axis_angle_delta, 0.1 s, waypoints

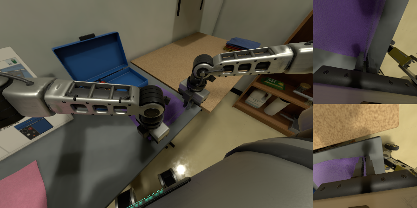R 357 -292 793, 3 2 -100, -94 -34 -4, 8. L 283 -84 793, 4 1 -100, -94 -33 -4, 9. Base. Head -23 50. Camera 110 -30 1199, 59 -25 -76, -39 -92 0

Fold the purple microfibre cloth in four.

right position: 0.4 0.1 -0.3; rotation: -0.36 0.91 -0.18 1.0; gripper: 0.9
left position: 0.3 0.1 -0.4; rotation: 0.93 0.37 -0.05 0.3; gripper: 0.9
base: 0.0 0.0 0.0
